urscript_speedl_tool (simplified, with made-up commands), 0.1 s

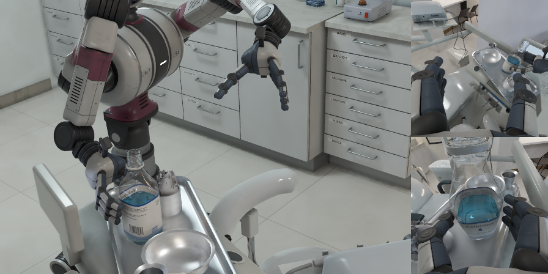R -198 722 1140, 64 40 -65, -71 -1 -70, 89, tips 0 -54 145, 23 53 147, 0 53 147, -23 53 147. L 73 542 1272, -28 45 -85, -95 0 31, 126, tips 0 76 145, 23 -74 147, 0 -74 147, -23 -74 147. Camera 814, -3 45 89, 100 6 0

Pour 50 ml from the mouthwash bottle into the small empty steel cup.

right: speedl(in_tool([-0.042, 0.003, 0.015, 0.00, 0.00, 0.00]), a=5)
right: rq_move(73)
right: set_thumb([0.000, 0.000, 0.000])
right: set_index([0.000, 0.000, 0.000])
right: set_middle([0.000, 0.000, 0.000])
right: set_ring([0.000, 0.000, 0.000])
left: speedl(in_tool([0.000, 0.000, 0.001, 0.00, 0.00, 0.00]), a=5)
left: rq_move(0)
left: set_thumb([0.000, 0.000, 0.000])
left: set_index([0.000, 0.000, 0.000])
left: set_middle([0.000, 0.000, 0.000])
left: set_ring([0.000, 0.000, 0.000])
